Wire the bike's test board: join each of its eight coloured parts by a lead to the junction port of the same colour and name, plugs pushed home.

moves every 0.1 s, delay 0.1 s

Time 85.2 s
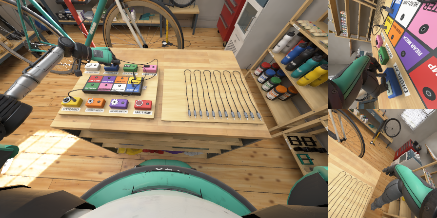C559 R582510361500600500503500600096t515488623i521606624m504606625r487607622l472604602e613509273 L426603389504582558400508495009t518470606i518436607m506457570r490460563l478461556e400559280 E503553

L499484498m500500503
L500491498i500501500m500500502l500500502
Ll500500502
hold
hold
L500494498
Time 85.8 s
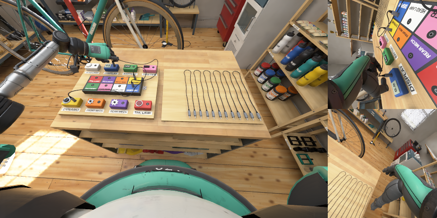C559 R582511361500600500503500600096t515488623i521606624m504606625r487607622l472604602e613509273 L426598388504582558400508495010t518471606i518435608m506457574r490460566l478461559e397556279 E503553

L500487495
L501477491
L504472487499500500500
L515476481495498499500
L528484477492495497500
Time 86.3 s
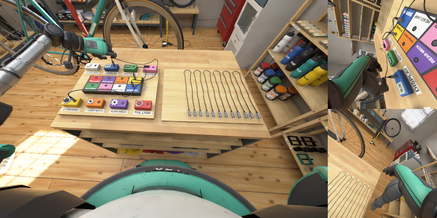C559 R583511361500600500503500600096t515488623i521606624m504606625r487607622l472604602e613509273 L426590385503582557400508494010t518471606i518435608m506457574r490460566l478461560e393553276 E503553

L539491474490494496500
L544496472488493496500
L547498471487493496500e497494499
L547497471487493496500
L546497471487493496500
